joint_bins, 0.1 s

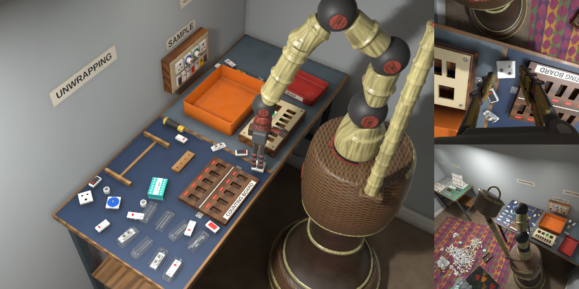R joints -8 -3 45 119 0 19 10, 373 47 72, 0 0 -100, 5 100 0, 56. Torso joints 253. Base. Camera 248 1228 1474, 16 -64 -75, -97 -24 0

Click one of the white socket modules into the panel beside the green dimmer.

128 130 129 127 128 126 129 108 128 128 128 128
